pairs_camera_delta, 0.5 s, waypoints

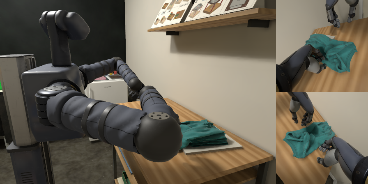R 120 174 779, 6 96 27, 75 -23 62, 27, tips 15 26 124, 21 68 125, 4 68 125, -13 69 122, -28 71 109. L 92 154 957, 7 97 23, -94 -2 35, 13, tips 15 -33 124, 21 -60 125, 4 -61 125, -12 -62 121, -28 -64 109. Base. Camera 1300, -1 -97 -26

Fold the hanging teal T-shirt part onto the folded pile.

R: position x=-5 y=+3 z=+12 rotation rx=-0.1 ry=+0.2 rz=+0.6 grip=+1 thumb thumb_x=+0 thumb_y=+0 thumb_z=+0 index index_x=+0 index_y=+0 index_z=+0 middle middle_x=+0 middle_y=+0 middle_z=+0 ring ring_x=+0 ring_y=+0 ring_z=+0 little little_x=+0 little_y=+0 little_z=+0 | L: position x=-16 y=-20 z=-4 rotation rx=+2.1 ry=-1.1 rz=+0.7 grip=-1 thumb thumb_x=+0 thumb_y=+0 thumb_z=+0 index index_x=+0 index_y=+0 index_z=+0 middle middle_x=+0 middle_y=+0 middle_z=+0 ring ring_x=+0 ring_y=+0 ring_z=+0 little little_x=+0 little_y=-1 little_z=+0 | base forward=+0 left=+0 turn_left=+0.0
